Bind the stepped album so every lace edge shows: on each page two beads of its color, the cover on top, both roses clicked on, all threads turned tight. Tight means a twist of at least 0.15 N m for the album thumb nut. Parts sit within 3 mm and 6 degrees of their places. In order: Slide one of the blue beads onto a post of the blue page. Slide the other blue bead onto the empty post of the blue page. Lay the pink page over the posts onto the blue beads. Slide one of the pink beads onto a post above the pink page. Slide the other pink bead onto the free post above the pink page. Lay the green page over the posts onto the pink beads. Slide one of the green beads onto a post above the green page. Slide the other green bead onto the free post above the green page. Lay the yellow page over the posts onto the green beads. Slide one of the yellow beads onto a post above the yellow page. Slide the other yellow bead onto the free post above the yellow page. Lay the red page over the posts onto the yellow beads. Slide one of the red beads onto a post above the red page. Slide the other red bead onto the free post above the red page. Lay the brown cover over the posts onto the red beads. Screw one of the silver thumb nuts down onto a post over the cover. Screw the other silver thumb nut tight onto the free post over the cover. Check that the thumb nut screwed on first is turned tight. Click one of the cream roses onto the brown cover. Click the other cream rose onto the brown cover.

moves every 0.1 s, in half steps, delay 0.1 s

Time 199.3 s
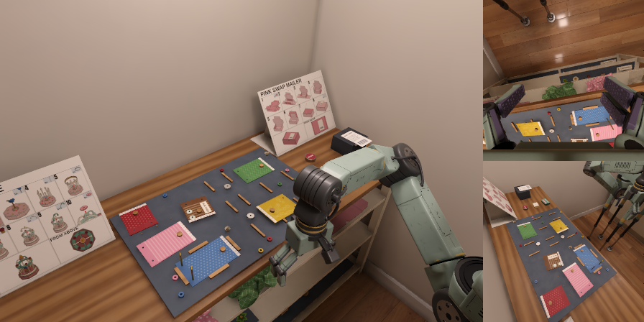C536 R537661365500600500411500455120e603628420

hold
B503501502
B512504506
B523508511
B534513516
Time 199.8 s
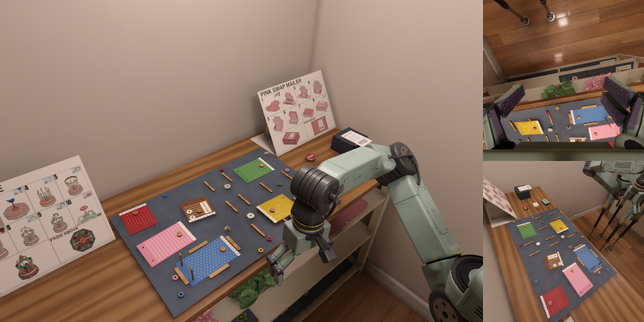C536 R534661366500600500411500454120e600628421

B544517521
B552520525
B558522528
B559522529
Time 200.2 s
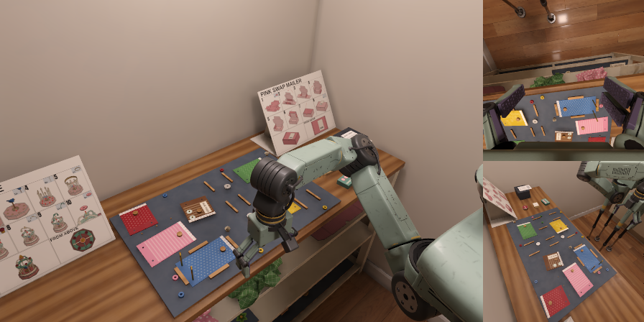C536 R513661372500600500415500448120e578628431

B559522529
B559523529
B554521526
B548519524
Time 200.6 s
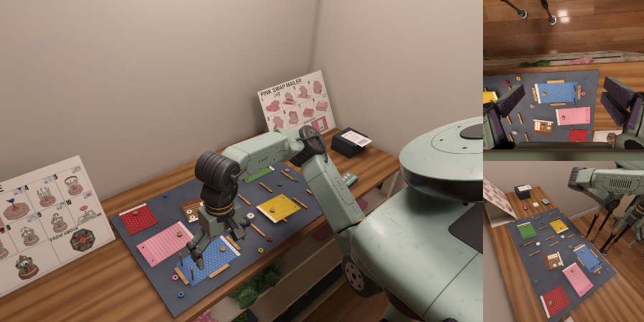C536 R486662378500600500419500441120e546628442

B541515520
B530511515
B520507510
B508503504
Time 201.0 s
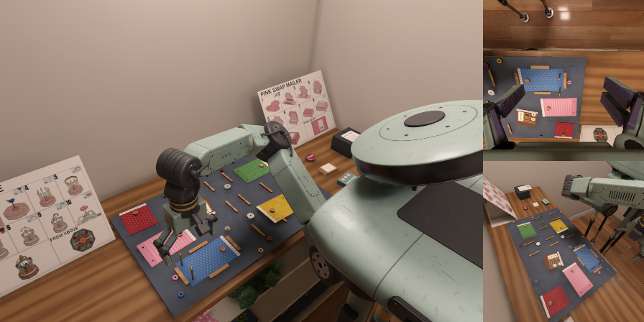C536 R469662380500600500423500436120e522628448

hold
hold
R500504500 B501500500
R498516501e500516500
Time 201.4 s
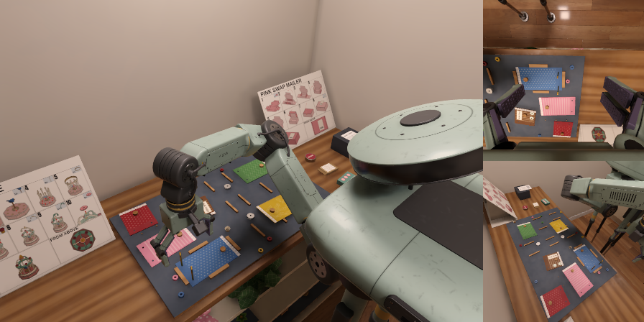C536 R468661380500600500423500436120e520628448

R498532501e500534500
R500546500e500544500
R502552499e498546501
R500550500e500544503
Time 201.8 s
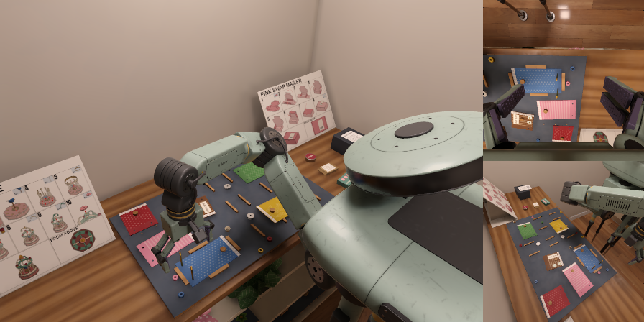C536 R467669380500600500423500436120e519634449

R500540500e500540500
R500536500e500538500
R500530500e500536497
R500516500e500524497
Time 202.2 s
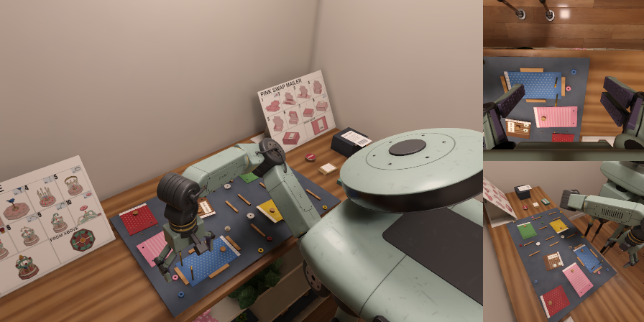C536 R467679380500600500423500436120e519644449

R500504500e500508497
hold
hold
hold
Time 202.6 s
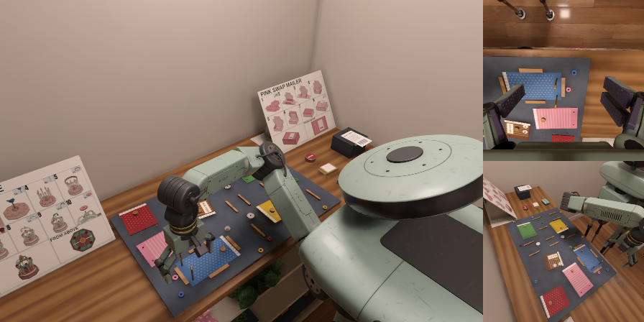C536 R467680380500600500423500436120e519646449

hold
E493513
E479537
E466560
E463566
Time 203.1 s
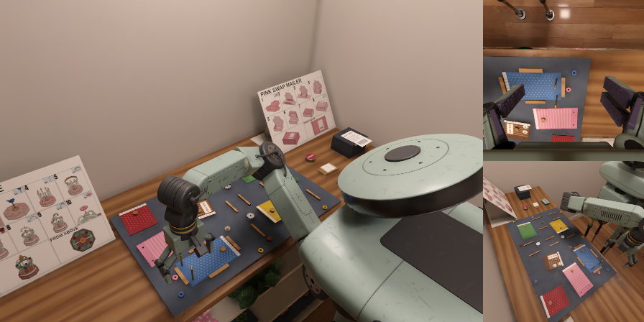C536 R467680380500600500423500436120e519647449

E472550
hold
hold
hold
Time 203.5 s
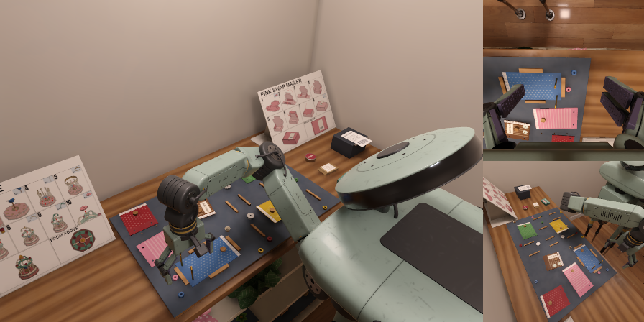C536 R467680380500600500423500436120e519647449

hold
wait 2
R489502527500502500460
R477502558500502500460
R470506581500504500460
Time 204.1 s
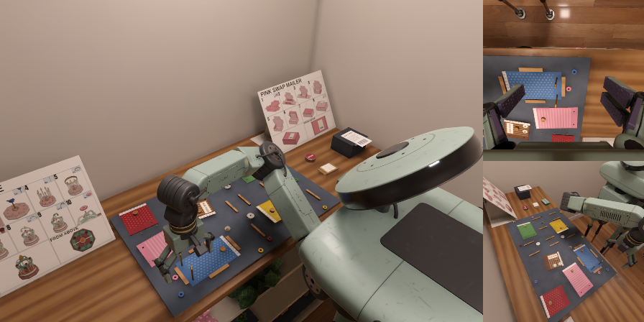C536 R466680382500600500423500437119e520647449

R466512594500506500460
R462516598500506500460
R462518598500506500460
R461520600501506501460
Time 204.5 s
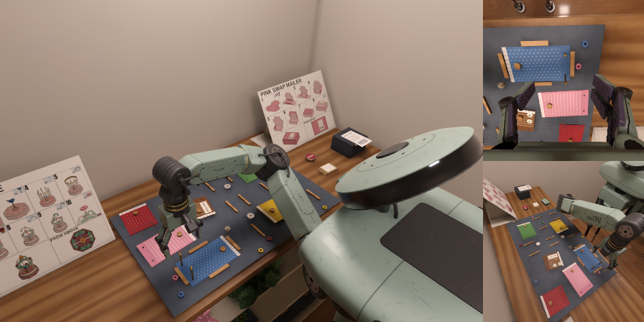C536 R459682402501600499420500439089e524653455

R462522598503508500460
R462524601503508500460e512512511
R462524598501508501464e520492505
R462524598501508501500e513492501
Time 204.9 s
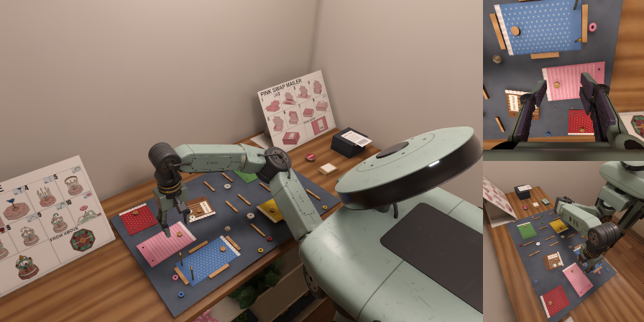C536 R451687423501600499417500444052e527658459

R462524598501506501500e499506501
R461524597501506501500
R461524600503508503500
R459524598503506503500
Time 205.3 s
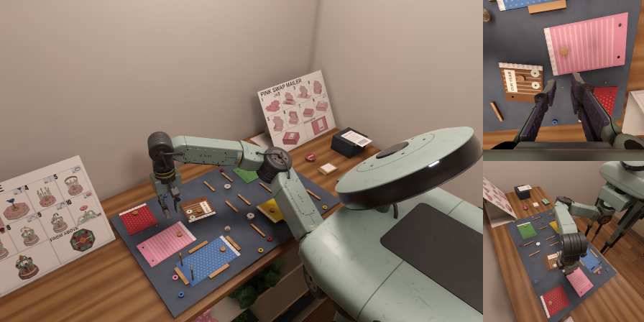C536 R442692445501600499414500448025e527659459

R459524598501506501500
R462524595501506501500
R462524592501506501500
R467520578
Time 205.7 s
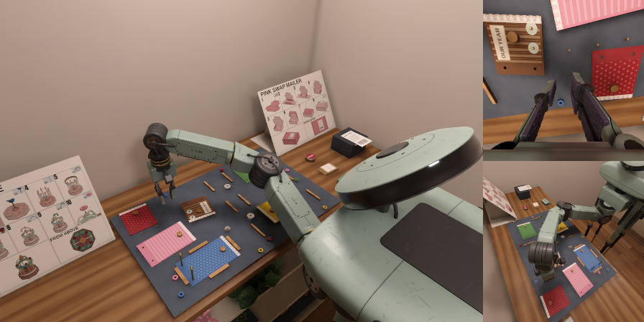C536 R434698466501600499412500453025e520663457

R474514558503502503500
R486506530504502501500
hold
hold
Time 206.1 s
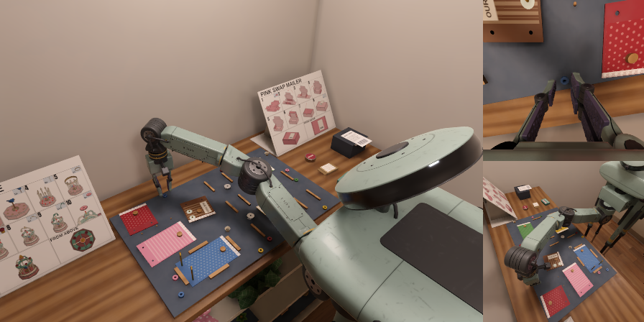C536 R429701480501600499411500455025e511665452

hold
hold
hold
hold
R497498497
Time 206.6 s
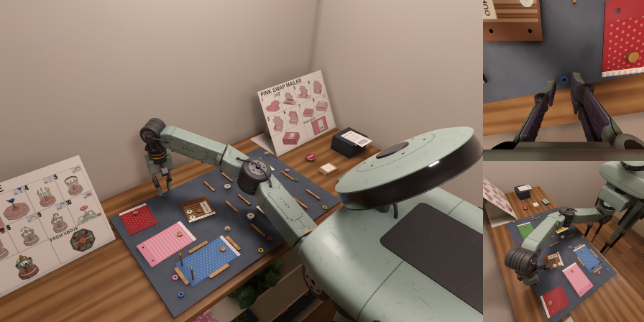C536 R429701479500600500411500455025e511665452

hold
R499500499
hold
hold
R500516503
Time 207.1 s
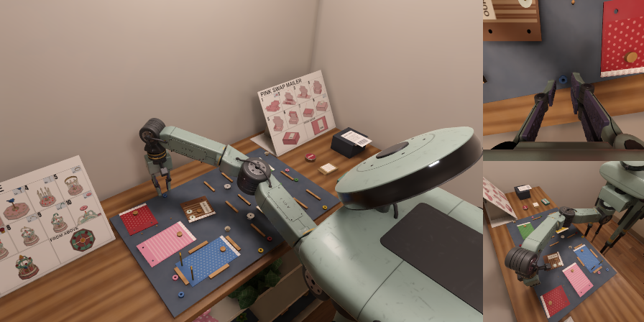C536 R429701479500600500411500455025e511664452

R502532504499500501500
R501534501
R500524500
R500514500
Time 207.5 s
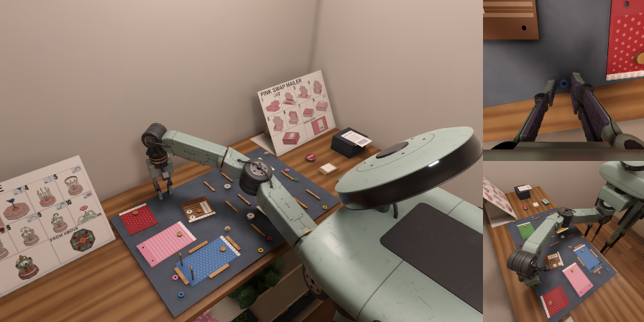C536 R429707480500600500411500455025e513667454

R500508500
hold
hold
R500502500500500500487
hold
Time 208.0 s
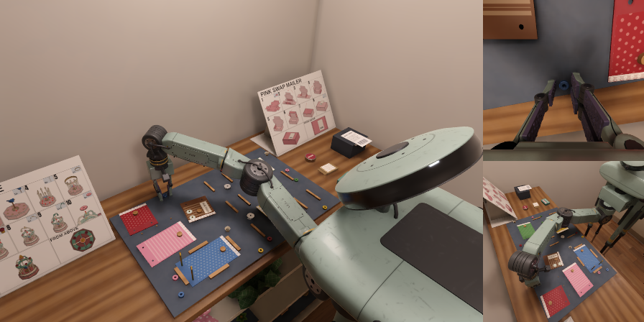C536 R429708480500600500411500455025e513668455

hold
hold
hold
hold
R500500500500500500496
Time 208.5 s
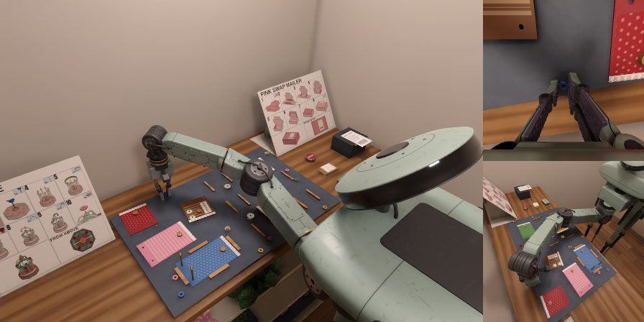C536 R429708480500600500411500455015e513668455

hold
hold
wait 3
R501486501
R503470497
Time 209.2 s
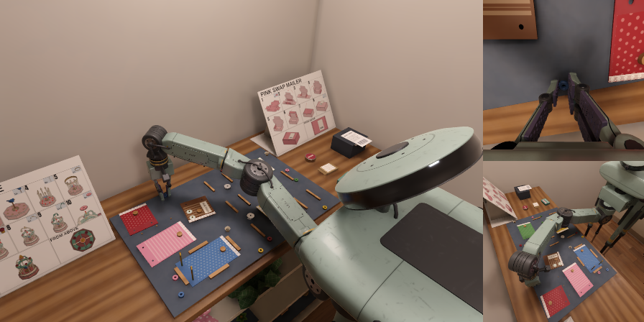C536 R429708480500600500411500455015e513668455

R510460471
R519460444
R527462422
R531468412
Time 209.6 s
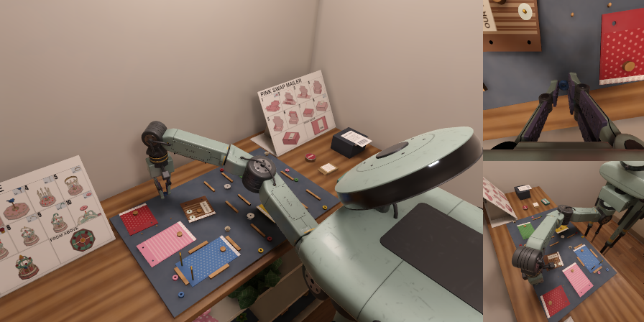C536 R432700472499600501411500455015e519663456

R534468406
R532470405
R534472404
R535474402
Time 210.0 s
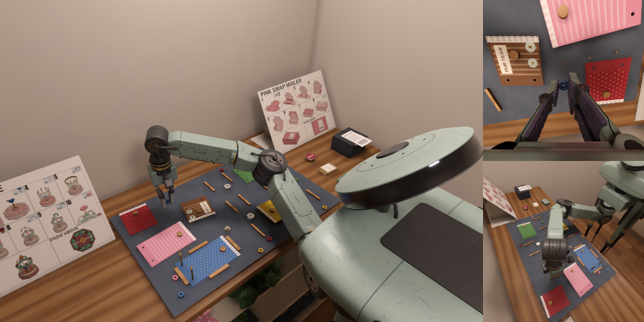C536 R438694454499600501411500455015e524660458

R535476399
R534480401
R535484399
R535488399
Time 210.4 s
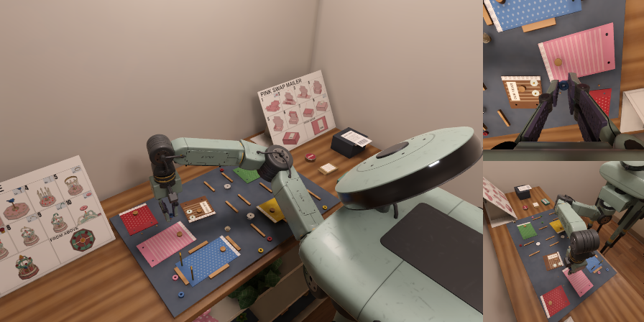C536 R445689433499600501411500455015e528656458

R532494402
R531498404
R527500419
R521500438
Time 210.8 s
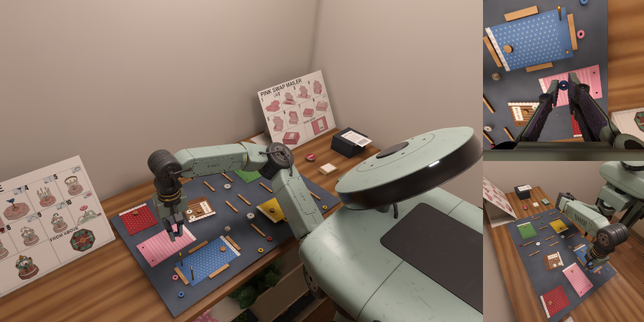C536 R453687412500600501411500455015e527652456

R511500467
R502500489
hold
R500500500
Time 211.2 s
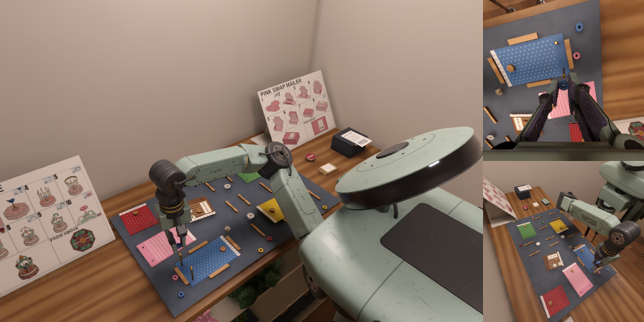C536 R456687403500600500411500455015e526651455

R501502499
R503514494
R502524491
R503522494
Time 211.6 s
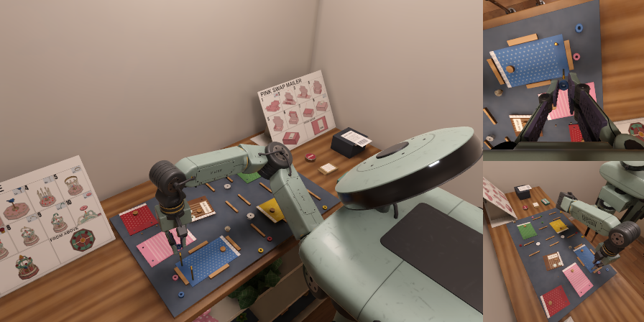C536 R456689402500600500411500455015e526652455

R501516499
R500514500
R500518500
R500534500
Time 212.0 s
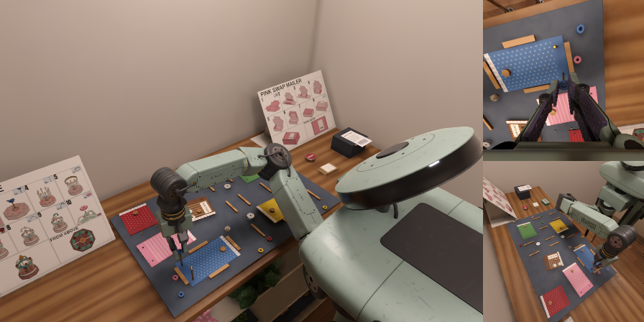C536 R456692402500600500411500455015e526653456

R500550500
R500558500
R500556500
R500538500
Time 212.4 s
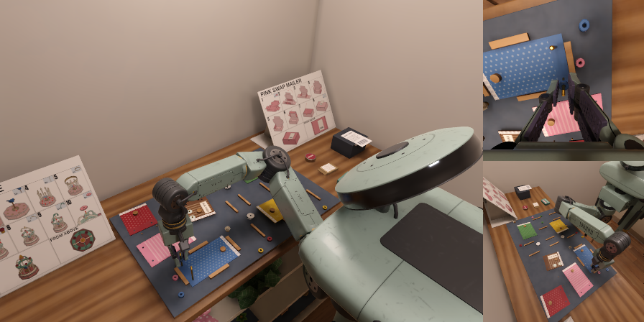C536 R456703402500600500411500455015e525658458

R500518500500500500511
hold
hold
hold
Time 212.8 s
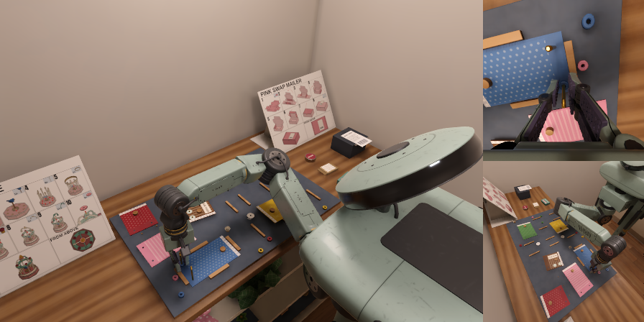C536 R456706402500600500411500455021e526659459

hold
hold
R501494501
R501480501
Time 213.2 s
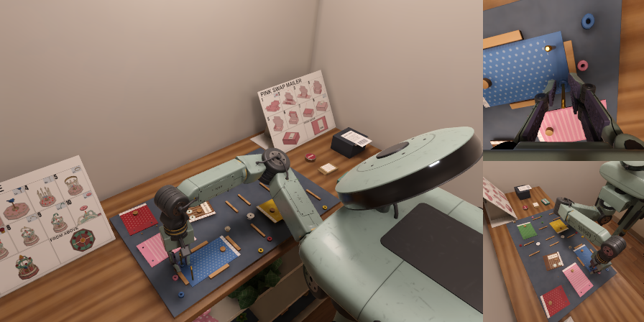C536 R456706402500600500411499455025e526659459

R500454500
R500434497
R502428480
R505432459
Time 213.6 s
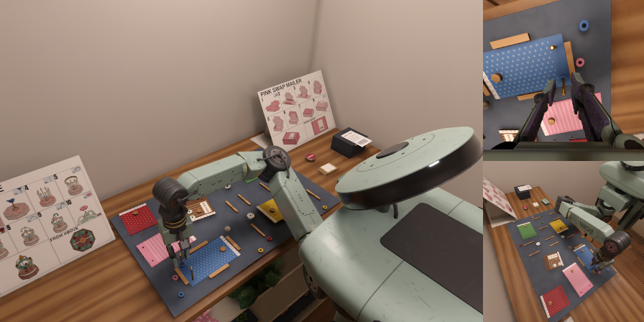C536 R456698402500600500411500455026e526655457

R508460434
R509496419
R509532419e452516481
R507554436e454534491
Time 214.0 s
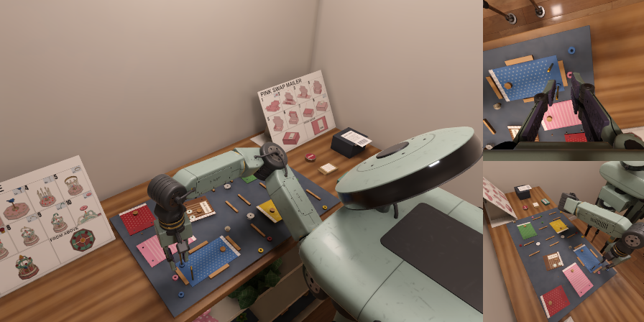C536 R458689389500600500411500455026e520649451

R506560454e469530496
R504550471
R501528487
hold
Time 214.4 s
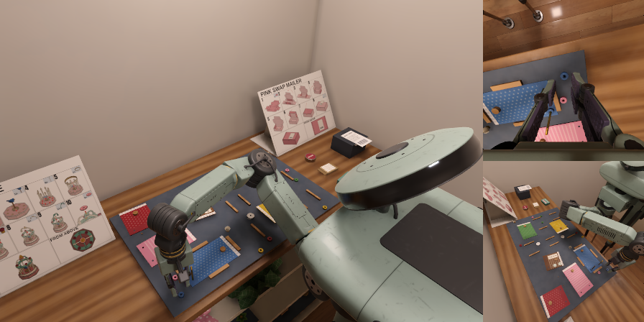C536 R460701378500600500411500455026e513655449

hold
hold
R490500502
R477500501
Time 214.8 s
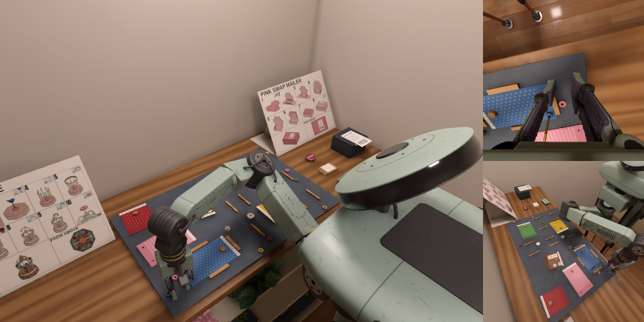C536 R459701378500600500411500455026e513655449

R472500501
R476500503
R485500502
hold
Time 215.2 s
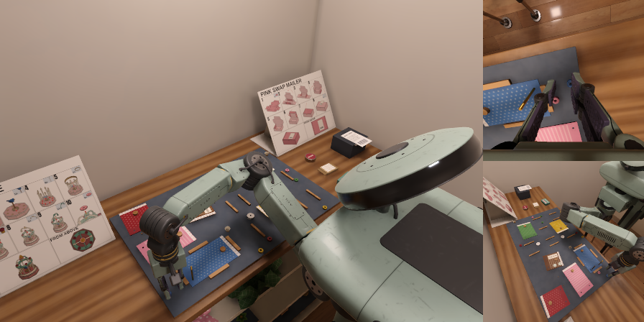C536 R454701378500600500411500455026e510655447

hold
hold
R489498501
R477498501
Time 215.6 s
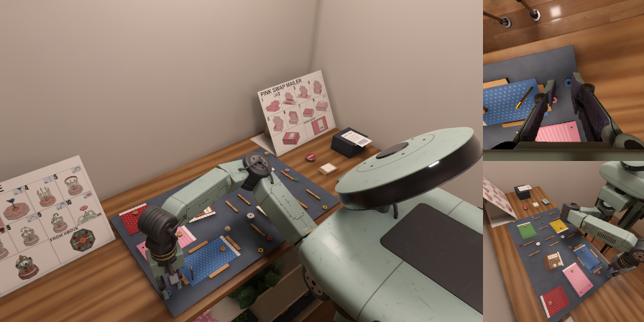C536 R453701378500600500411500455026e509655447

R483500501
R494502500
hold
hold
R500514500
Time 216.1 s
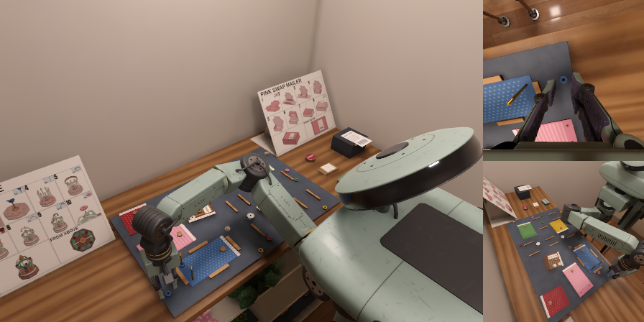C536 R450701378500600500411500455026e508656446

R501528499
R501532499
R500524500
R500514500
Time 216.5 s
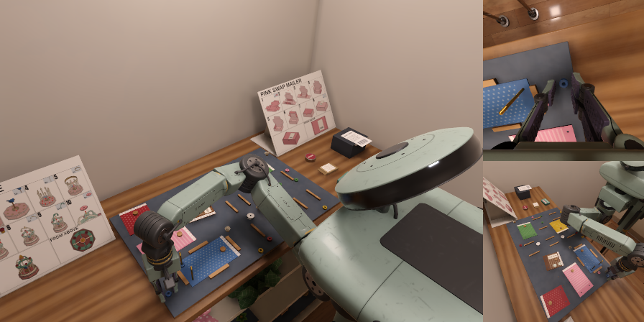C536 R451706378500600500411500455026e508658447

R500506500
hold
R500500500500500500486
hold
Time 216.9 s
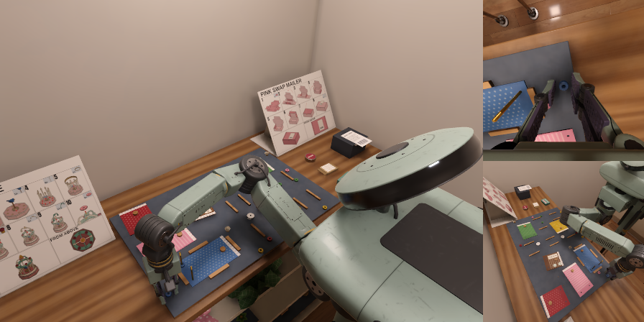C536 R451708378500600500411500455026e508658447

hold
hold
hold
hold
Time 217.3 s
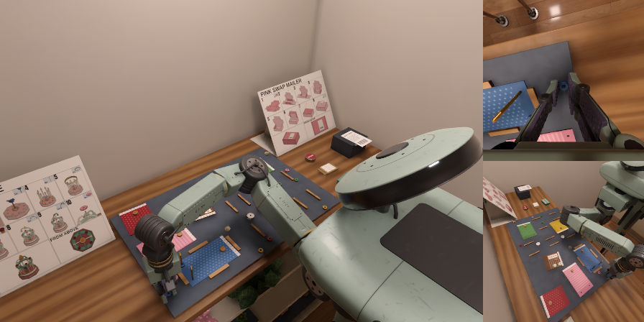C536 R451708378500600500411500455015e508658447

R500500500500500500496
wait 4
R500490500
R503474503
R513450512
R527432524
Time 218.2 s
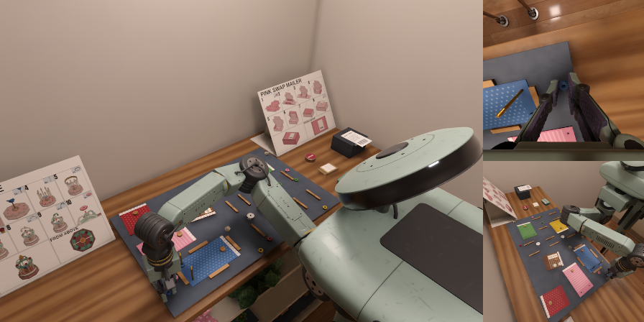C536 R451705378500600500411500455015e508657447

R544424538
R555428547
R556450545
R546476539
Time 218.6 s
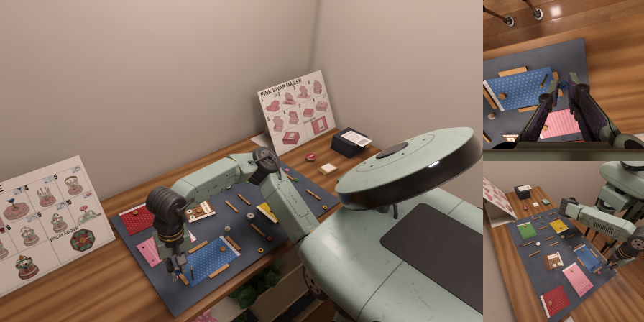C536 R459690386499600500411499455015e518652451

R527492524
R509498508
hold
hold
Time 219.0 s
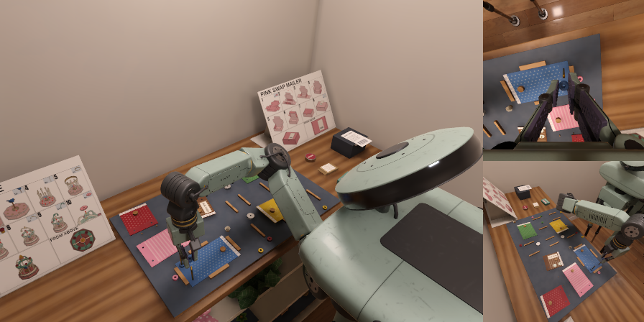C536 R466686391500600500411500455015e524652454

R503514494
R504528490
R504526493
R500516497
